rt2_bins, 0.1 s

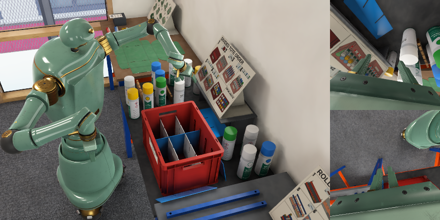R 416 -400 299, 0 0 -100, -64 77 0, 16. L 581 353 261, 25 45 -86, -96 20 -18, 76. Base. Camera 1014 -1071 1264, -29 71 -64, 92 38 1

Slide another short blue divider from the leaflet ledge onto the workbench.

0 128 128 128 128 128 128 218 133 126 125 132 130 114 67 128 128 128
